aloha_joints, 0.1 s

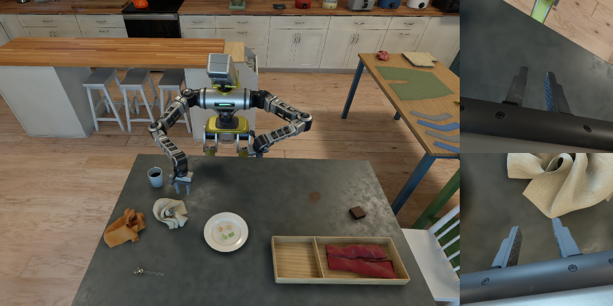R joints 78 30 -76 71 -108 90 48, 575 -189 118, 13 -2 -99, -15 -99 0, 45. L joints 89 49 -89 105 117 -101 -105, 336 183 172, -49 -10 -87, -26 96 4, 26. Torso joints 361. Base. Camera 1451 108 1210, -73 -4 -68, -5 100 -1
[1.550, 0.851, -1.549, 1.838, 2.046, -1.768, -1.826, 0.24, 1.367, 0.518, -1.319, 1.243, -1.889, 1.563, 0.839, 0.41, 0.361, 0.000, 0.000, 0.000]

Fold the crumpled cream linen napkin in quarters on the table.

[1.550, 0.851, -1.549, 1.837, 2.046, -1.768, -1.826, 0.24, 1.347, 0.421, -1.335, 1.036, -1.918, 1.489, 0.785, 0.41, 0.361, 0.000, 0.000, 0.000]
